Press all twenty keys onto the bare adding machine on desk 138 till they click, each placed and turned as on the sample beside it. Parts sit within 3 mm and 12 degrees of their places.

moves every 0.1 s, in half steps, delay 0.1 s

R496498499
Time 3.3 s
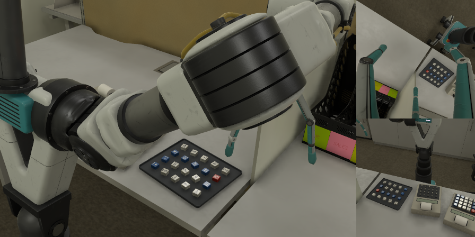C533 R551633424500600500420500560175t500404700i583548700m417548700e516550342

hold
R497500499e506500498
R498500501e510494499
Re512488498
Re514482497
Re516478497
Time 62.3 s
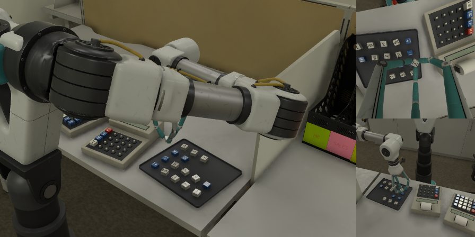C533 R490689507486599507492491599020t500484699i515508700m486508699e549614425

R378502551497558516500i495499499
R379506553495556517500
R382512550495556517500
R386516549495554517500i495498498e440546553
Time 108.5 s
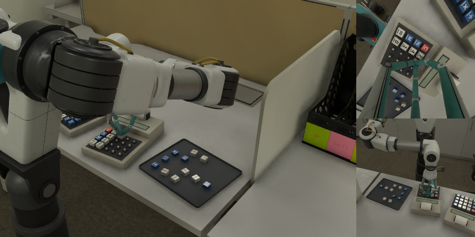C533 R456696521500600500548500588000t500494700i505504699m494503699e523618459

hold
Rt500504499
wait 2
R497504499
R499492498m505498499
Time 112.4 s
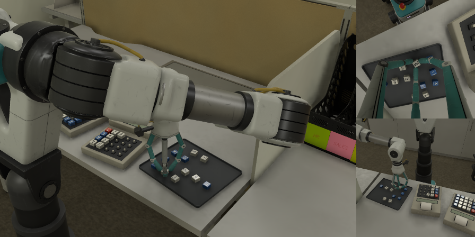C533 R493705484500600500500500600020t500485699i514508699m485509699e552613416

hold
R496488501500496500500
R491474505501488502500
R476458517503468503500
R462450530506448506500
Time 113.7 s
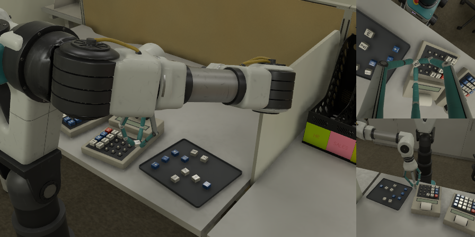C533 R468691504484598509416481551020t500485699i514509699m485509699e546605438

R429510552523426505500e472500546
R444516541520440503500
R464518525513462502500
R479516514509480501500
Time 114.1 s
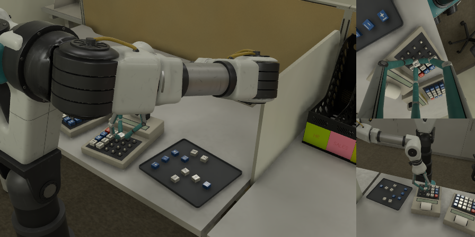C533 R456693514476596513404475508020t500485699i514509699m485509699e541606446

R489510506
hold
hold
R497500499
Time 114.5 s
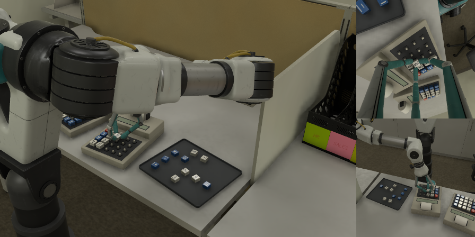C533 R455695515475596514403475502020t500485699i514509699m485509699e540607446

hold
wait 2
R496502499501498496500
R494504500502496493500
R492506501503496490500i498498499m505497498
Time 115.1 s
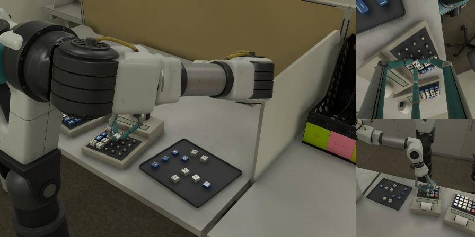C533 R454696515477596514403476502020t500485699i514509699m485509699e540607447

R494506502
R496506499
R497506499
hold
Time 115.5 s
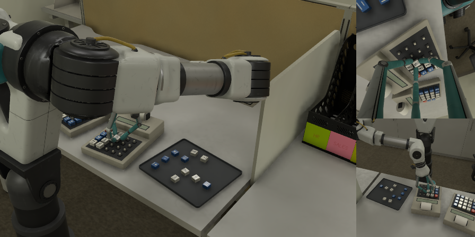C533 R454697515479597515402479500020t500485699i515508699m486509699e539608448

hold
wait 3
Rt500501500i498499500m502498500
Rt500501500i500500501m500500501
Rt500499500i501501500m499500500
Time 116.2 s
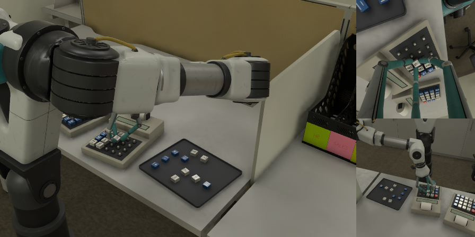C533 R454697515479597515402479500021t500485699i515508700m485510700e539608448

Rt500498500i502501500m499501500
Rt500498500i502501499m499501499
Ri501500500
Rm499501500
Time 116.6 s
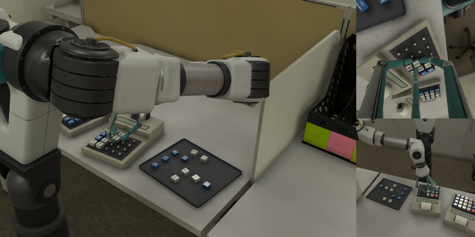C533 R454697515479597515402479500024t500483699i517509699m484510699e539608448

Rm499501500
Ri499500500
hold
hold
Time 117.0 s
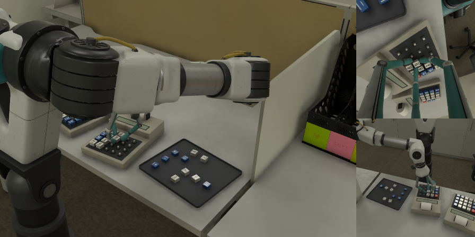C533 R454697515479597515402479500025t500483699i516509699m483511699e539608448

R494492502496500495500
R492484503492500490500
R489478504487500481500t500498500m500499500
R485480505483500474500t500503500i498499500m500498501
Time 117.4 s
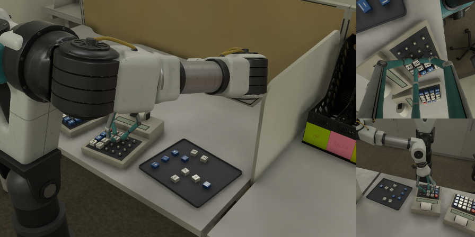C533 R454696515484598512401484501025t500482699i516509699m483511699e536606452

R485484505479498471500t500505500i496498500m502497501
R485490505480500473500m503498500
R490496501487500481500t500505500i496498500m505498500
R494500500t500505500i496498500m505498500
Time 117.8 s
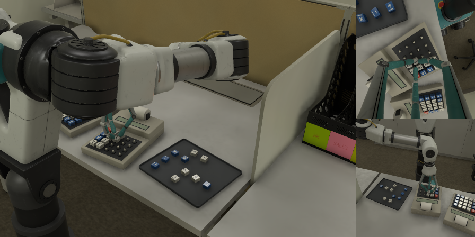C533 R453694516499600501400499502015t500488699i512507699m486508699e527601464

R497504499t500505500i496498500m504498500
R499504498t500505500i496498500m504497500
R499508498t500505500i496498500m504497500
R497512499t500504500i496498500m504497500
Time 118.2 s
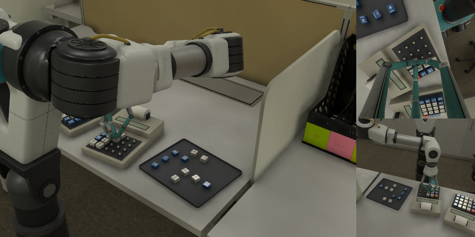C533 R453695515500600500400500502003t500495699i507505699m491505700e526601464

R498518501i496497500m505498500
R498520501t500502500i496497500m505497500
R497522499
Rt500504498i495497498m505497498
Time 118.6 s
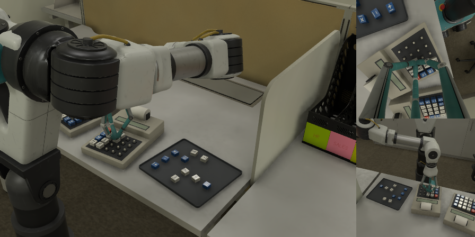C533 R453696516500600501400500502000t500495700i506503700m493503700e526602465

Rt500505498
hold
hold
R499504498
R499492498
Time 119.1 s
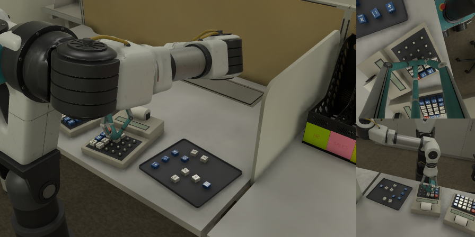C533 R453696516500600501400500502000t500496699i506504699m494504699e525602465

R506486494498504501500t500499500i499499500m501500500
R519480487500512500500t500490500i507503500m494504500
R540480475500532500500t500484500i512506500m489506500
R560484464500554500500m489506500e552492450
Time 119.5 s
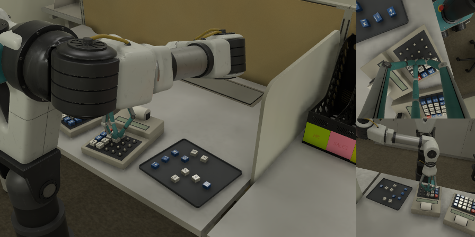C533 R456694514500600500400500509015t500486699i512507699m488507699e529601462

R578488456500576500500
R588490450500588500500t500498500
R593494446500596500500i501501500
R597498445500598500500
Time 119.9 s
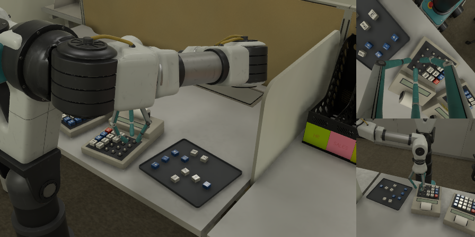C533 R471692506500600500417499555029t500479699i518510699m482510699e540601448

R597502445497598499500
R597504445497598499500e553506399
R595506445499598498500e548504396
R595510445500598500500e543508392
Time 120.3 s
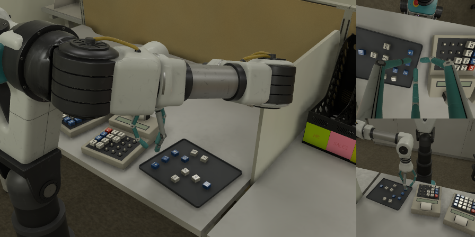C533 R488693496500600500462500592029t500479699i518511699m482510699e550603431

R593516446500596500500e535510394
R588520450500592500500
R574526457499580498500
R556528467499564498500
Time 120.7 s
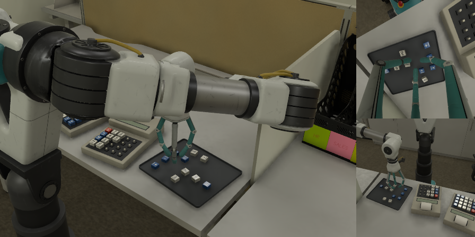C533 R504696487500600500516500599029t500479699i518511699m482510699e555605413

R533526480499542498500
R516520490500522500500
R503512497
hold
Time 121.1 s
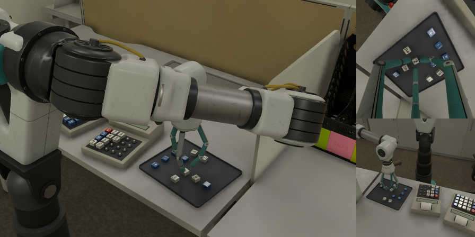C533 R509700484500600500535500594029t500479699i518511699m482510699e555607409

hold
hold
R497506499499502498500
R497514499
R497520499
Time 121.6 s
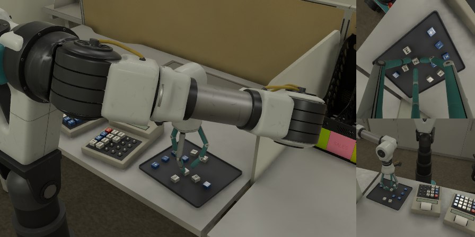C533 R509701484500600500535500594029t500479699i518511699m482510699e555608409

R497520499500502500500t500502500i498499500m502499500
R497516499t500505500i496497500m504498500
R497510499
Rt500505500i496498500m504498500
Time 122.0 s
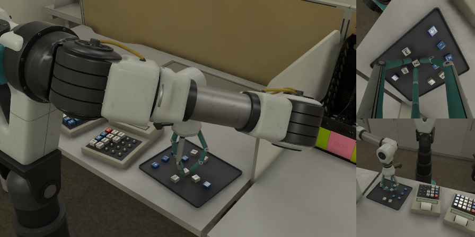C533 R509705484500600500536500593023t500482699i515509699m484509699e555610409

Rt500501499i498499499m502499499
Rt500503499i496498499m504497499
hold
Ri497498499
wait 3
R496488501500496500500
R491474503500488500500
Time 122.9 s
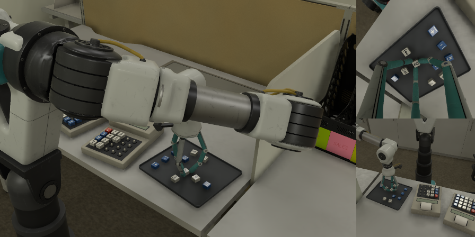C533 R509705484500600500536500593020t500484699i514508699m486509699e555610409

R474456511503468501500
R453446518504444505500e505468521
R430444529507422508500e501468538
R413450535510410509500e496474548
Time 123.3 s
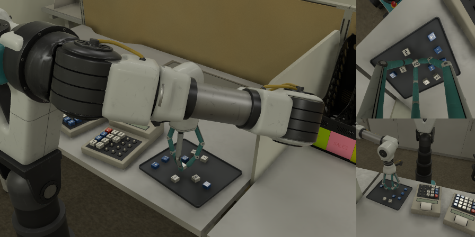C533 R504698486498600501515499599020t500484699i514508699m486509700e555605413

R401460539512404511500e491482554
R396470543514402510500e487488560
R394478543518400509500e481494562
R393486544520400508500e478498563
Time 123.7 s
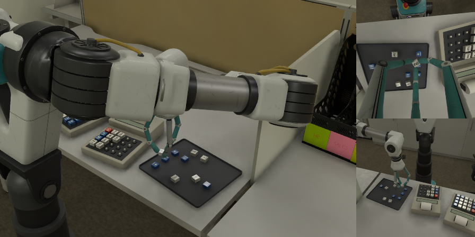C533 R487692494490599506459491591020t500484699i514508699m486509700e553603424

R393492544524402507500e475500562
R394496543525402506500
R396504543527404503500m503496498
R400510541527408503500
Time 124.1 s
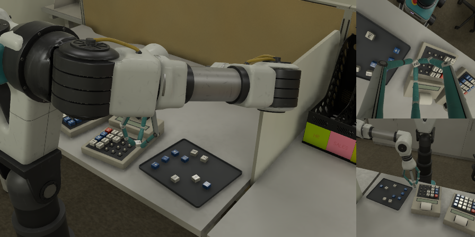C533 R468691502482598511416479550020t500484699i514508699m486509700e547603436

R413516537524422502500
R431520528522436501500
R455520518515460501500
R474518509509478501500
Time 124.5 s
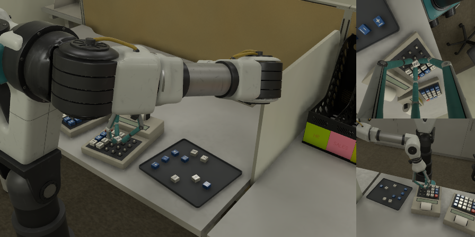C533 R454694508475596514403474504020t500484699i514508699m485508699e542606444

R487510505
hold
hold
hold
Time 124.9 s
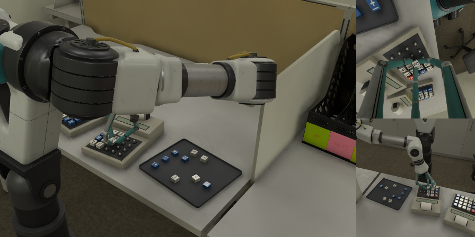C533 R451696509474595515404474498020t500484699i514508699m485508699e541607445

R497502499503500501500
R496504499504498501500
R493508498
R494508500504498499500
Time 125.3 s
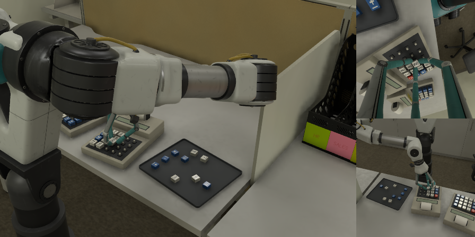C533 R451696509473595516404473497020t500484699i514508699m485508699e541608444

R494506500502500499500
R496504501
Ri498498499m504498499
hold
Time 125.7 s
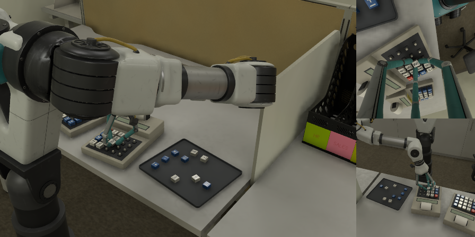C533 R451697510473595517404474496020t500484699i514507699m485508699e541609444

hold
Rt500502499i499499499m502498499
Rt500501500i499500500m501499500
Rt500499500i500501500m499500500
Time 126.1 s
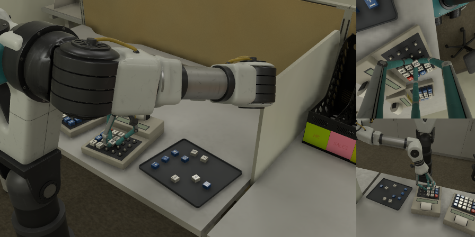C533 R451697510473595517404474496020t500483699i514507699m486509699e541609444

Rt500499500i501501500m499501500
Rt500498500i502501500m498501500
hold
hold
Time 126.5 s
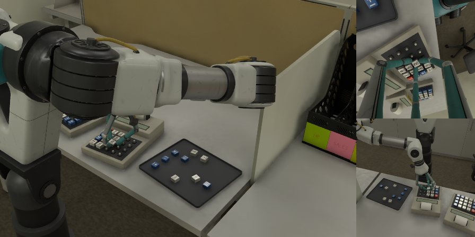C533 R451697510473595517404474496024t500481699i516509699m484509699e541609444

Rm498501500
hold
R497500499
Rt500499500i501501500
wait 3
Rm500499501
hold
R497500499m501499501
hold
